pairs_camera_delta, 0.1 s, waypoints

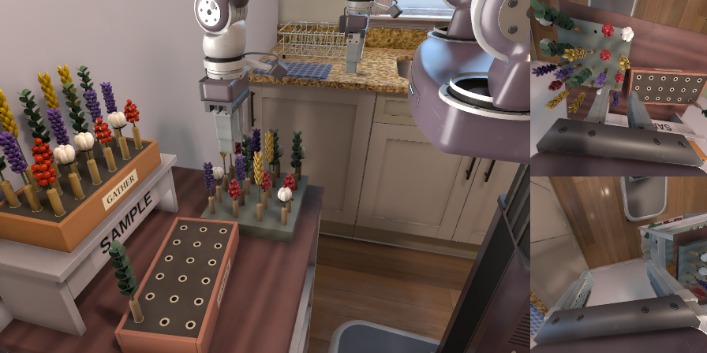R 234 -303 959, 1 84 54, -32 51 -80, 94. L -62 -66 666, 2 84 54, -26 52 -81, 34. Base. Camera 511, -1 -84 -54

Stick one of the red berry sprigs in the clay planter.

R: position x=+0 y=+0 z=+0 rotation rx=+0.0 ry=+0.0 rz=+0.0 | L: position x=-1 y=+16 z=+8 | base forward=+0 left=+0 turn_left=+0.0
